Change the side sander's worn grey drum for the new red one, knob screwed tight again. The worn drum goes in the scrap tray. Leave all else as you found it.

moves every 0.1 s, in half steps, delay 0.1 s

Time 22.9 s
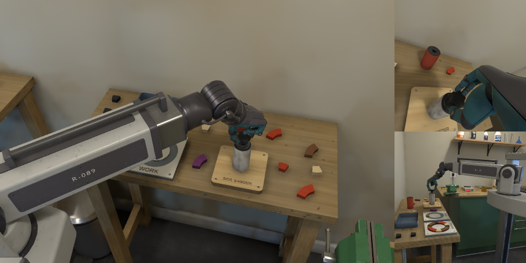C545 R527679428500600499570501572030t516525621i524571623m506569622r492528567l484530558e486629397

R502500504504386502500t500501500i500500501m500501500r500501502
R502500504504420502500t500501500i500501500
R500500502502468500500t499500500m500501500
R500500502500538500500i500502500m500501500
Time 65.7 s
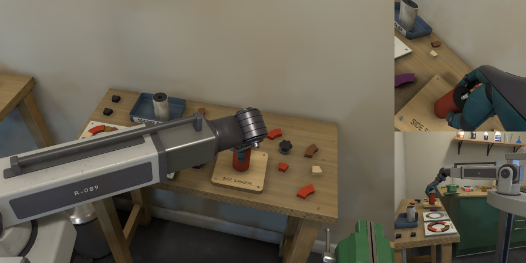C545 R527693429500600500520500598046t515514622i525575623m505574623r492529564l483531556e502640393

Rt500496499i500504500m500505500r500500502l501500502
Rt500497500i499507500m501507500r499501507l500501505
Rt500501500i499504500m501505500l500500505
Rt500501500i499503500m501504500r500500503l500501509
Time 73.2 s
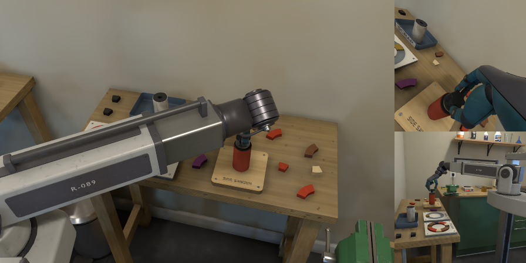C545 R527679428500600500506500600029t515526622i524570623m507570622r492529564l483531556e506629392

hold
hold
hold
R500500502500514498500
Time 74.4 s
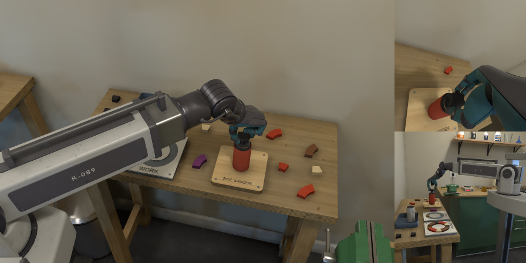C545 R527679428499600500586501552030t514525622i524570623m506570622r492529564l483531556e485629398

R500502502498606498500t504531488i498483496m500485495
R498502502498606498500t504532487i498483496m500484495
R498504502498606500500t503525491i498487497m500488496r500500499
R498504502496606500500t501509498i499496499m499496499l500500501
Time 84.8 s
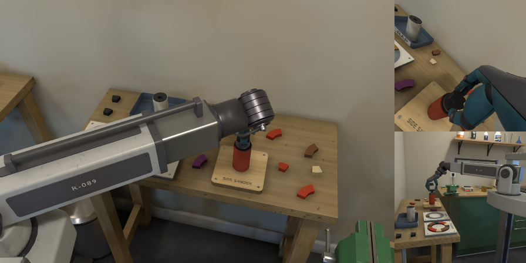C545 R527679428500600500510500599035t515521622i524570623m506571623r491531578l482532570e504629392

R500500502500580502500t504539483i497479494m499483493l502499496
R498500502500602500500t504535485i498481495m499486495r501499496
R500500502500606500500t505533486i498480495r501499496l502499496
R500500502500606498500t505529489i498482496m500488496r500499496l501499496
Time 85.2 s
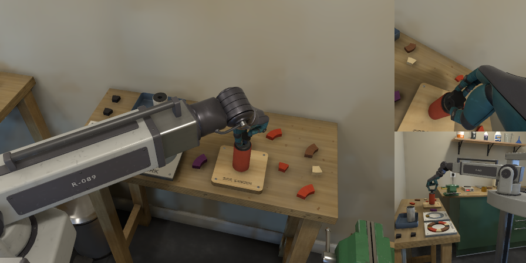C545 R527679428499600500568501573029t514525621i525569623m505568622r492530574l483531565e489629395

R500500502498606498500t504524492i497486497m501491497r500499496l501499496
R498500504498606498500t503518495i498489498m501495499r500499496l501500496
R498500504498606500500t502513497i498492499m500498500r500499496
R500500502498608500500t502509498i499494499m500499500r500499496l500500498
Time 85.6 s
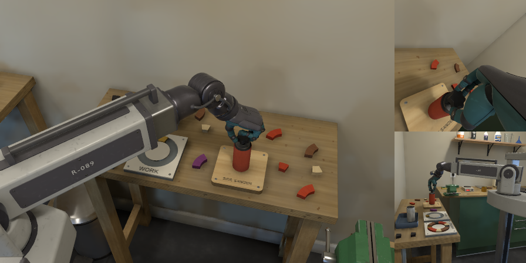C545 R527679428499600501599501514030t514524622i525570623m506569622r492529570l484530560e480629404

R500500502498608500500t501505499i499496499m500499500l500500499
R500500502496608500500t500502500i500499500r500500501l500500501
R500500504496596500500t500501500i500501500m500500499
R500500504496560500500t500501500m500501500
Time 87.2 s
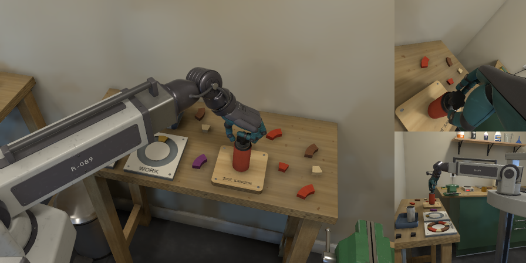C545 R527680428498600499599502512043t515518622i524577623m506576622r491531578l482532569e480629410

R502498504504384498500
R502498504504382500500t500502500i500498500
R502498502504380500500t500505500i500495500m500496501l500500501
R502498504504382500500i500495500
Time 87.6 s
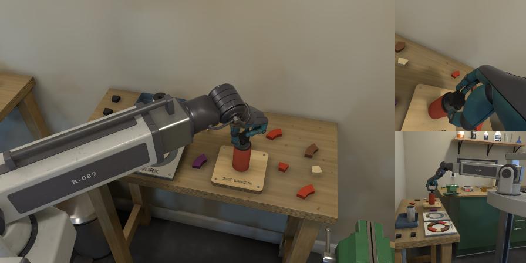C545 R527680428500600498556502583042t515519622i524575623m506576622r491531578l482533570e489629395

R500498504504414500500t500505500i500495500m500496500
R500498504502458502500t500506499m500497499
R498498502500524502500t501524492i499489498m500490496r500499496l501499498
R500500502500584502500t503536484i498482495m500484493l501499496
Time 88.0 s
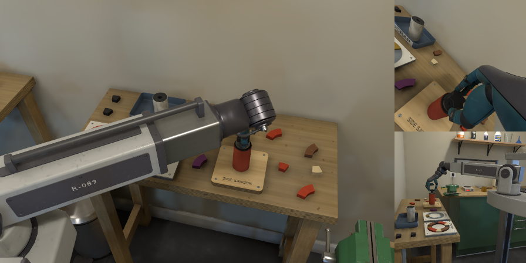C545 R527679428500600500512500599034t516522622i524570623m506570622r491531578l482532570e505629392

R498500502500616500500t503532487i498484496m500488496r500499496l502499496
R498500502500622500500t504527490i498486497m500491497r500499496l502500496
R498500502500622498500t504524491i498487497m500492497r500499496l502500496
R498500504500620498500t504519494i498491498m500494498r500499496l501499496
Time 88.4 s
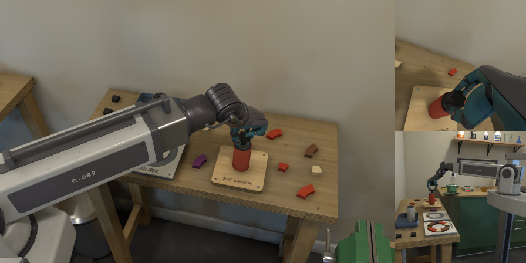C545 R527680428498600500580501560030t515525622i524570623m506569621r492530574l483531564e488629396

R498500504498620498500t503512497i498494499m500497500r500499496l500499496
R500500504498622498500t502509497i499495499m500498499l501500497
R500500504498624498500t500504499i500497500m500499500r500500499l500501500
R500500504498620500500t500501500i501500500m500500499r500501502l500500502
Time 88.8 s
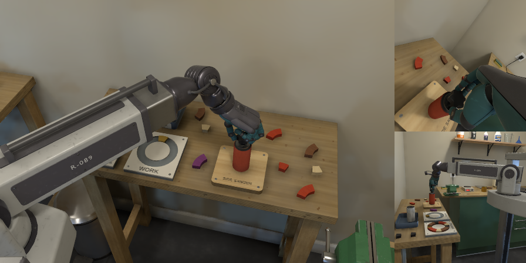C545 R527679428499600501597501477032t515523622i524571623m506569622r492529570l484531560e479629413

R500498502498590500500t500501500l500500502
R500498502496550500500t501501500i500501500m500501500l500500502
R500500504498482500500t501501499i499502500
R502500504498420500500t502500500i499503500m500503501
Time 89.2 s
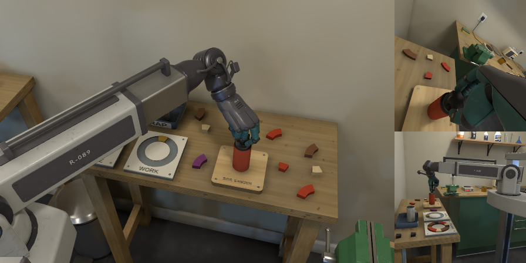C545 R527679428500600501574500432035t513521622i525572623m506570621r492530572l483531562e485629428

R500500500500388500500t502496500i500504500m500506501r500500501l500500502
R500500502500378500500i500503500m500507501r500501503l499501504
R500498502502378500500t500498500l499501504
R502498502502382498500m500501500r500501503l499501504
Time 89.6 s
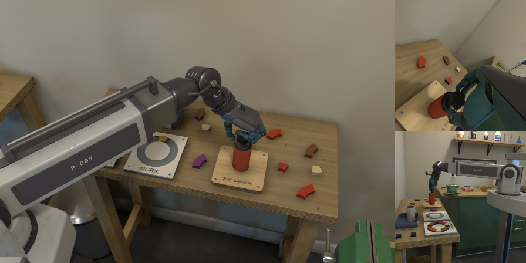C545 R527680428498600499599502517044t515518622i524576623m506577623r492530575l483532565e480629407

R502498502502384498500m500499500r500501503
R502498504502384500500t500501500m500500501l500501504
R502498504504382500500t500504500i500496500m500497500
R502498504504378500500t500505500i500495500m500495500
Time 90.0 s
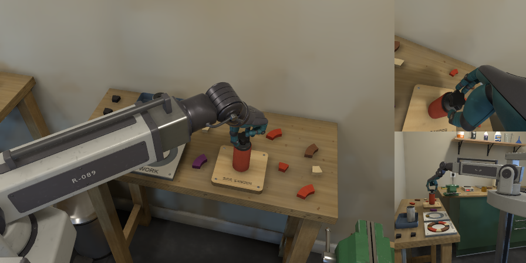C545 R527679428500600498562502579043t515519622i524576623m506577623r492531578l482532569e488629396

R500498504504402500500i500495500m500494500
R500498504504442502500t500499500i500499500m500498500l500500501
R500500502502504502500t501518495i499492499m500493498r500499498l500499499
R500500500500570502500t503534487i498484496m499485494r500499496l501499496
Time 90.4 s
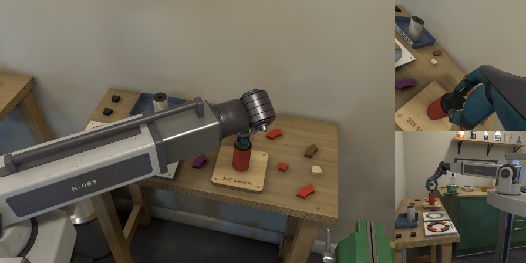C545 R528679428501600500510500600036t516521622i524571623m506571623r492532578l482532570e504629392

R496500500500610502500t505540481i497480494m499482492
R496500502500622500500t505535485i497481495m500487495r500499496l502500496
R498500504500620500500t505532487i497480495m500487495r500499496l502500496
R498500504498618498500t504529489i498482496m500489496r500499496
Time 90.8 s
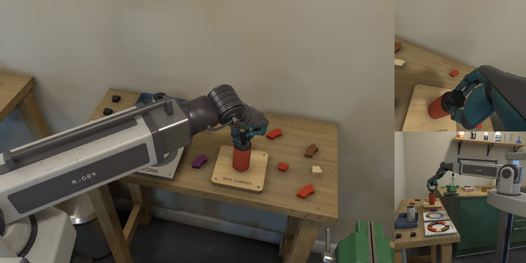C545 R527680428499600500576501565029t515525621i524571623m506568621r492530574l483531565e489630395

R498500504498620498500t503521493i498487498m500493498r500499496l501499496
R498500504498622498500t503516496i499490499m501496499r500499496l500499496
R500500504498622498500t502508498i499495499m500497499r500500499l500500499
R500500504498624500500t500501500i500500499m500499500r500501502l500501502
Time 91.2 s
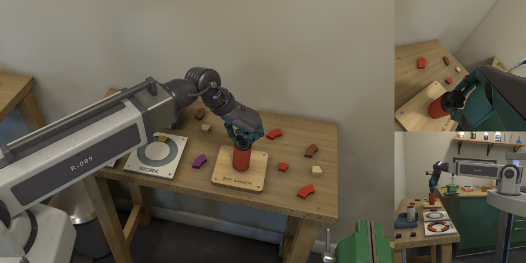C545 R527679428499600501599501484031t514524622i524571623m506568622r492529569l484531560e479629411

R500500504498604500500t500501500i500501500m499500500
R500500504496564500500t500501500m500501500l500500502
R500500502496506500500t501501499i500501500
R502500502498446500500t502500499m500501499
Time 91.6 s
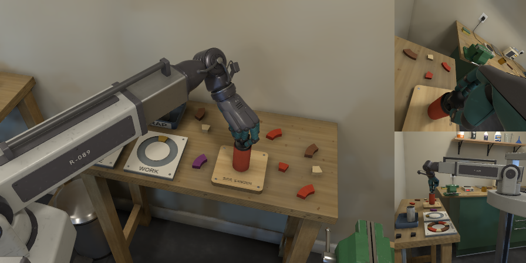C545 R527679428500600500575500434034t512522622i524572623m505569622r492530572l483531562e484629428

R502500502500408500500t502496499i500505500m500505500l500500501
R500500502500396500500t502495500m500507501r499500503l500500504
R500498502500394500500t501497500i499503500m501506501r499501503l499501506
R500498502502394498500t500500501m501503501r499501503l499501506
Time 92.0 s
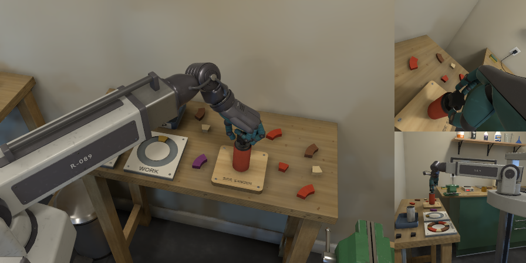C545 R527680428499600499600501498044t515517621i524576623m506576622r491530575l483531566e479629411

R500498502502394498500r500501503
R502500502502394500500
R502500504502394500500l500501502
R502498504504394500500
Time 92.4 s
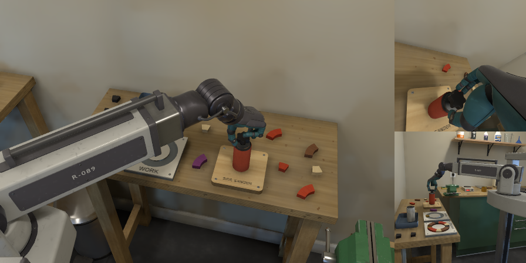C545 R527680428500600498573501569043t515518622i523576623m506577623r491531578l482532569e487630397

R500498504504394500500t500504500i500497500m500496500
R500498504502394502500t500505500i500495500m500495500l500500501
R500498504502416502500t500505500m500495500
R500498504502458502500t500501500i501500500m500499500
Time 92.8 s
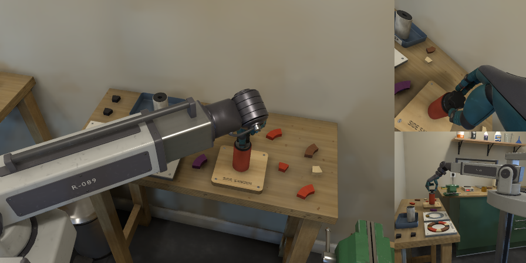C545 R527680428501600499516501599037t515521622i523573623m506573623r491531578l482532570e501629392

Rt501511497i500496499m500495498r500499498l501500499
Rt502524492i499489498m500489496r500499496l501499497
Rt504534486i498484497m499484494r500499496l502499496
R500498504500526500500i498485497m499486495r500499496l502499496
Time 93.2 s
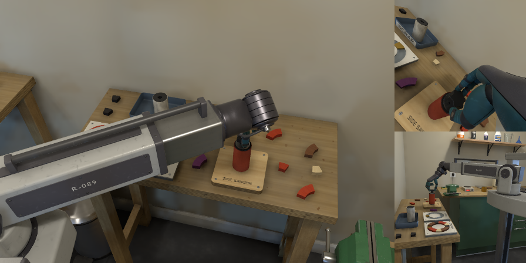C545 R527680428500600500505500600030t515524622i524570622m506569622r492531576l482531568e506630392

R500500502500574500500i498484496m499485495r500499496l502500496
R498500502500610500500t504529489i498486497m500488496r500499496l501499496
R498500502500622500500t503524492i498489498m500491497r500499496l501499496
R498500502500622500500t502519494i499492498m501494498r500499496l500499496
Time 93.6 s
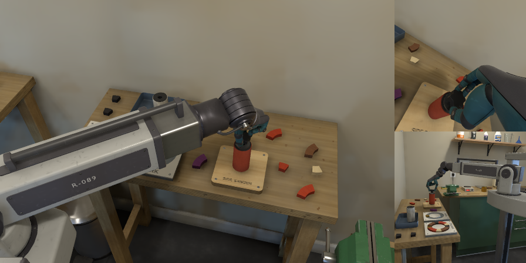C545 R527680428499600500558501581029t515525622i524570623m505568622r492529572l484530563e494630393

R498500502498620498500t502514496i499494499m501496499r500499496
R498502504498620498500t501508498i499497499m501498499r500499496l500500498
R498500504498620498500i499496500m500498500r500500496l501501499
R500500504498622498500t501504499i499498500m500498500r500500498
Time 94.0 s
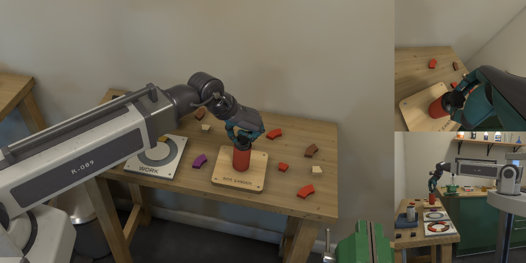C545 R527680428499600501600501508031t514524622i524571623m506570622r492528568l483530559e480630406

R500500502498624500500t500501500i500499500m500499500r500500501l500500501
R500500502498606500500t501500500i500500499m500500499r500500502
R500500504496568500500t501500500i500501500m500501500
R500500504496510500500
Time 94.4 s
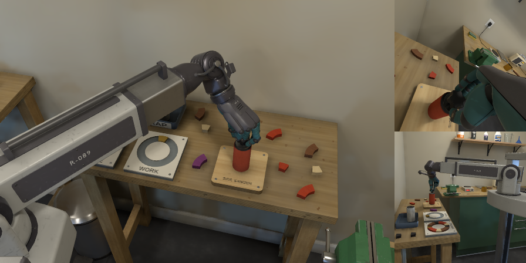C545 R527680428500600501576501435034t513522622i524571623m506570622r492528568l483530559e483629425

R502500502498444500500t501500499i500502500m500502500
R502500500500398500500t501497499i500504500m500505500
R500498502500380500500i500503500m500504500
R500498502502378498500t500497500r500501502l500500502
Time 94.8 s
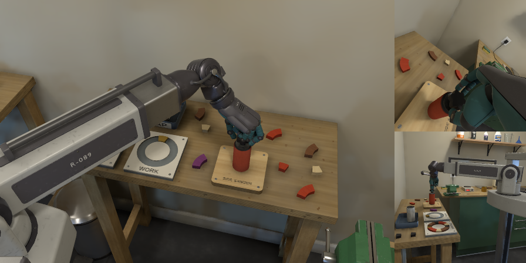C545 R527680428499600500597501475039t514520621i524575623m506574622r492528569l483530559e481630419

R500498502502380498500m500501500r500501503l500501506
R502498502502382498500t500500501m500501500l500501505
R502498504502384500500i500501500r499501503l499502508
R502498504504384500500t501502500i500498500m500499500r499502506l499502507
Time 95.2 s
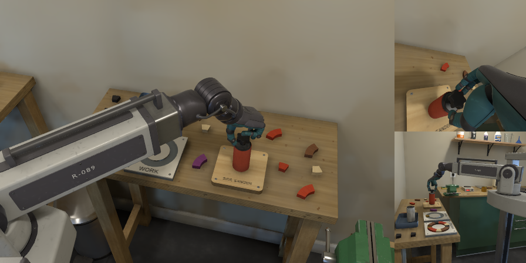C545 R527680428499600498575502566042t514518622i524576623m506575622r492530573l483531565e487629397

R502498504504380500500t501505500i500496500m500496500
R502498504504390500500l500501503
R502498504504426502500t500504500i500496500m500496500
R500498502502476502500t500510497i499496499m500497499r500500499
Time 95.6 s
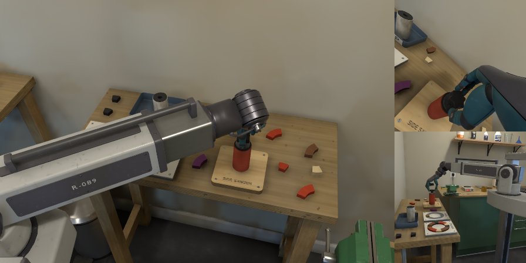C545 R527680428501600500516500599036t516521622i524572623m506572622r491532578l482532570e501629392

R498500502500544502500t502527491i498488498m499489497r500499496l501499497
R498500502500596502500t505540482i497480495m499482493l502499496
R498500502500620500500r500499496
R498500502500622500500t505537484i498478495m500484494r500499496l502500496
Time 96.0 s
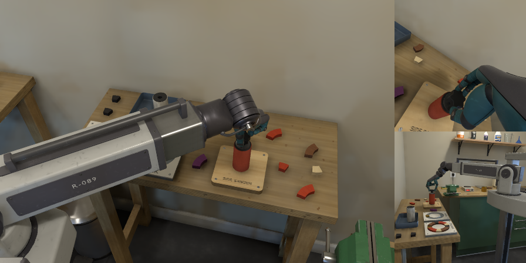C545 R527680428499600500562501579029t515525621i524570623m505568621r491531575l483531566e491630394

R498500504500620500500t504532487i498482496m500487495r500499496l501499496
R498500504498620498500t504525491i498486497m500490497r500499496l501499496
R498502504498620498500t504517495i498491498m500494498r500499496l501499496
R498502504498622498500t503511497i499494499m500497499l501500498
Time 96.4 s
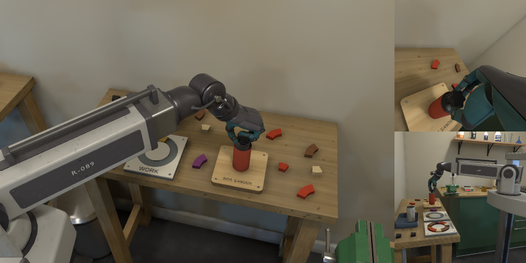C545 R527680428499600501599501515030t514525622i524570623m506568622r492529571l483530562e480630404

R500500504498624500500t500503500i500498500m500499500r500500501l500500501
R500500504496616500500t499500500i500499500m500500499r500501502
R500500504496580500500i500501500m500500499r500501502l500500502
R500500502496530500500t501501500m500501500
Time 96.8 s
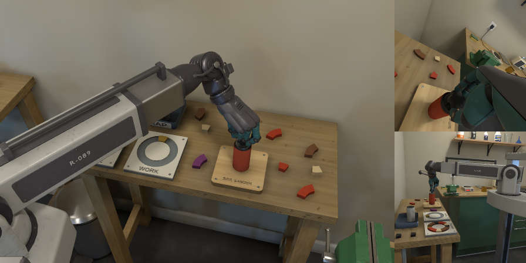C545 R527680428500600501577501437033t513522622i525571623m506569622r492530572l483530561e483629425

R500500502498462500500t501500499i500501500
R502500502500408500500t502498499i500503500m500503500
R500500502500382500500t502494500i500505500m500506501r500500502l500500503
R500500502500378500500t501496500i499504500m500508501r500501503
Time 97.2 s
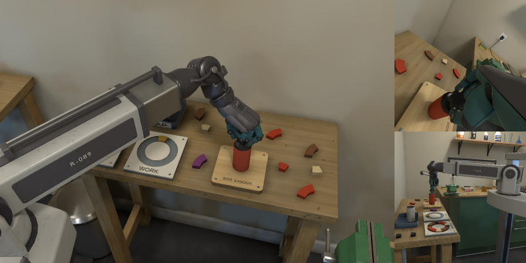C545 R527680428499600500595501468037t514521621i525574623m506572622r492530572l483530562e481630421

R500500502502380500500m500505501r500501503l499502505
R502498502502382498500t500501500m500501500r500501503l499502505
R502498502502384498500
R502498504504384500500t501502501i500497500r500500502l500501504
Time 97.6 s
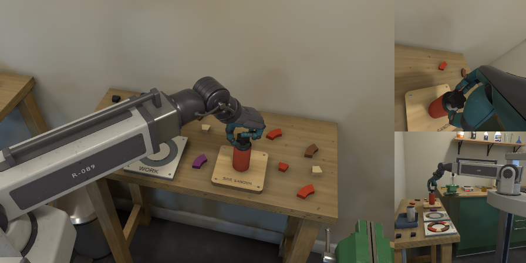C545 R527680428500600498585501552044t514518621i524576623m506577623r492531577l482532568e482630401

R502498504504380500500t501505500i500493500m501496500
R502496504504382500500
R502498504504412500500t500504500i500498500m500496500
R502498502502456502500t500499500m500495500
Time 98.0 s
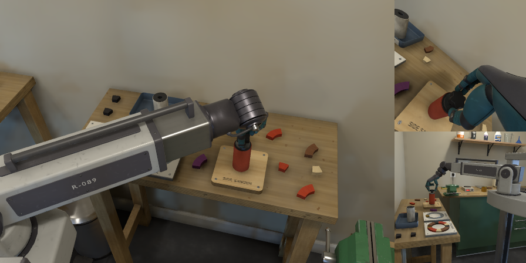C545 R527680428501600499519501598036t516521622i524571623m507574623r492531579l482532570e500630392

R500500502500520502500t500515496i499490498m499494498r500500498l500500499
R498500502500574502500t502530490i498482496m499488496r500499496l501499497
R496500500500600502500l502499496
R498500502500606500500t505529489i497481495m500489496r500499496l502499496
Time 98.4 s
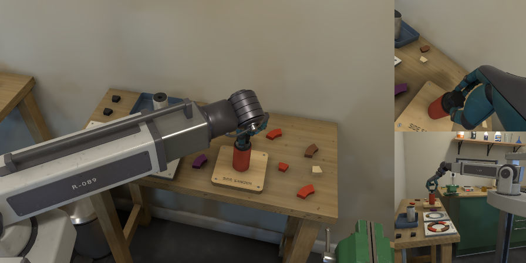C545 R527680428499600499550501587030t513525621i524570623m505568621r492530576l483531567e494630393

R498500502500606498500i497480495r500499496l502499496
R498500502500606498500t506524491i498483496m500491497r500499496l501499496
R498500504498606498500t505520494i498485497m500494498r500499496l501499496
R498500504498606500500t504515496i498487498m500496499r500499496l500500497
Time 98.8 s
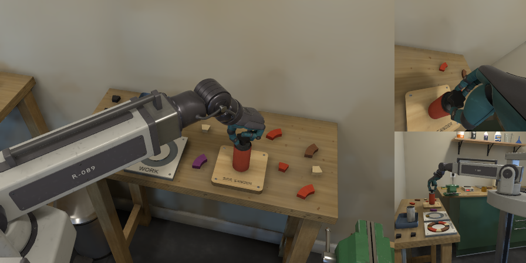C545 R527680428499600500593501537030t514525621i525570623m506568621r492529572l484530563e483630400

R500500504498608498500t503511497i498489498m500498499r500499496l500500497
R500500504498608498500t503508498i499492499m500499500l500500499
R498500504498606500500t501504499i499497499r500501500l500500501
R498500504498602500500t500501500i500501500m500501500r500501502
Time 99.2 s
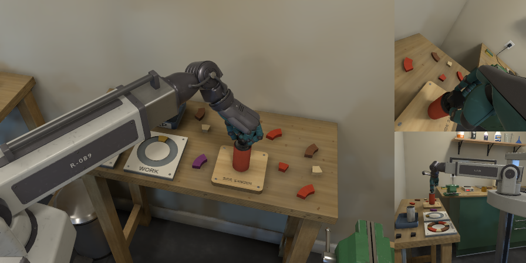C545 R527680428500600501592501461031t514523622i525570623m506568622r492528569l483530559e480630417

R500500504498568500500i500501500
R500500504498528500500t500501500i500501500m500501500r500500501
Rt501500500i500501500m500501500
Rt502498500i500503500m500503500
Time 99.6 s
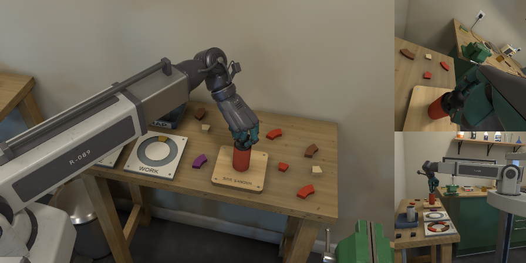C545 R527680428500600501570500429034t513522622i525572623m506570622r492529571l483530561e485630429

Rt502495500i499506500m500506501r500500502l500500503
Rt502496500i499504500r499501503
R500498502498496500500t501498500r499501503l499502505
R500500502498456500500t501500500r499501503l499502505
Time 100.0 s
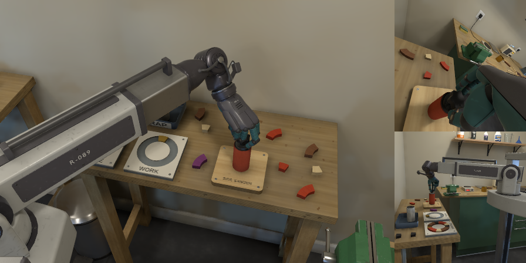C545 R527680428500600500571500429044t515518622i524577623m506576623r492530574l483530564e485630429

R502500502500410500500t500501500r500501503l500501504
R500500500500384500500i500499500r500501503l500501504
R500498502502378500500
R500498502502378500500m501501500
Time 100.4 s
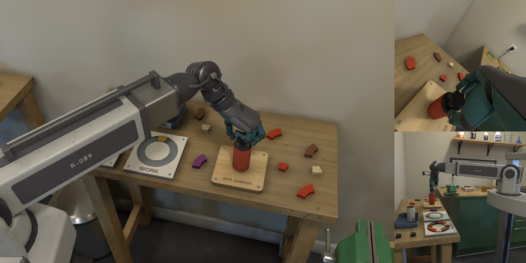C545 R527680428499600499600501497043t515518622i524576623m506576623r491531578l482532569e479630412

R500498502502382498500l500501502
R500498502504384498500
R502498502504382500500i500497500
R502498502504380500500t500504500i500493500m500496500
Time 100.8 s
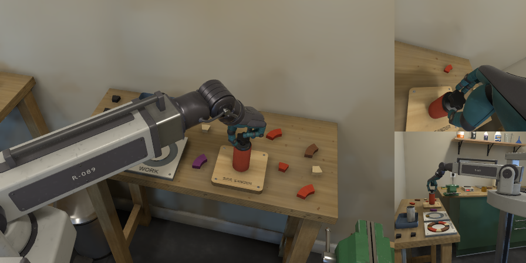C545 R527680428499600498576502566043t515518622i524576623m507577623r491531578l482532570e485630399

R502498504504380500500t500505500m500495500
R500498504504406500500m500495500
R500498502502446500500t500501500i500495500m500498500
R500500502500512502500t501516496i499489498m499494498r500499497l501499499
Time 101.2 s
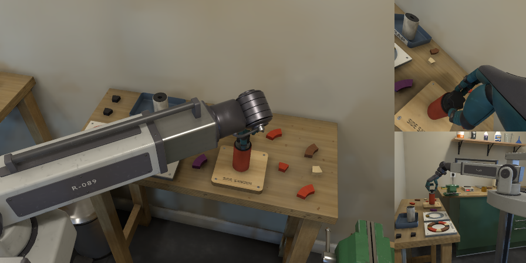C545 R527680428501600500512500599035t515521622i524571623m507571623r491531578l482532570e503630392

R500500502500576502500t502528490i498483496m499488496r500499496l501499496
R498500500500612500500t503528490r500499496
R498500500500620500500t503521493i498487497m500495498r500499496l502499496
R498500502500620498500t504517495i498488497m500496499r500499496l502500496
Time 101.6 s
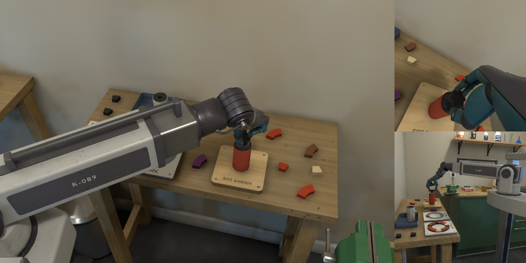C545 R527680428499600499562501579029t514524621i525569623m506568622r491530575l483531566e493630393

R498500502500618498500t503512497i498490498m500498499r500499496l501500496
R498500504498620498500t503508498i498492499m501500500r500499496l501499496
R498500504498622500500t503506499i498493499l501500497
R498500504498624498500t501503499i499496499m500499500r500500499l500500499
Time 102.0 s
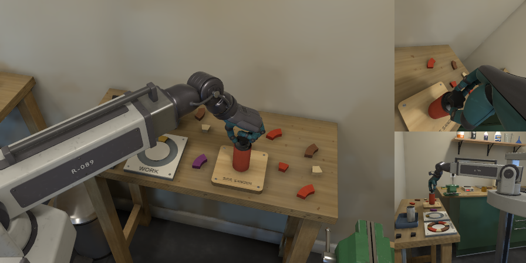C545 R527680428499600501600501504031t514523621i525570623m506569622r492529571l484530561e480630407

R498500502496624500500t500501500i501500500m499499500r500501502l500500502
R500500504496598500500t500501500m499500500
R500500504496558500500t500500499i500501500m500501500l500500502
R500500502498496500500t501500500m500502500
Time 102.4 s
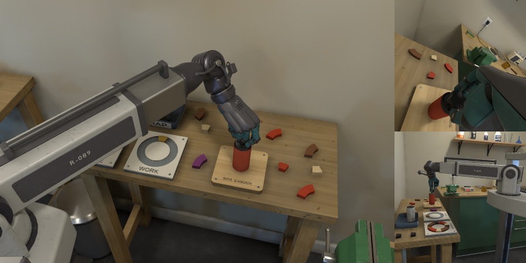C545 R527680428500600501575500433033t512522622i526570623m506569622r492530572l484530562e484630426

R500500502498430502500t502499500i499502500m500502500
R500500502498392500500t502497500i500505500m500505500l500501501
R500500502500378500500i499506500r500500503l500500503
R500498502502378500500i499504500m500503501r500501503l499500503
